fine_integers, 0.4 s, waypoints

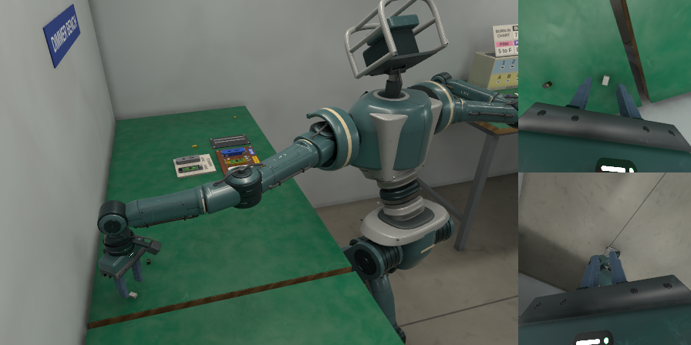R 179 -458 885, 0 -1 -100, -86 -51 0, 19. L 53 824 840, 1 0 -100, -58 81 -1, 45. Base. Camera -718 905 1560, 74 -44 -50, -52 -85 -2
17946,-45755,88504,27295,-15470,73,1895,5278,82411,83985,-9634,29830,-113,4544,0,0,0

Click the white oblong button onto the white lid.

17945,-45752,88507,27396,-15354,51,1895,5180,82539,82832,-9626,29828,-118,2144,37,7,-6
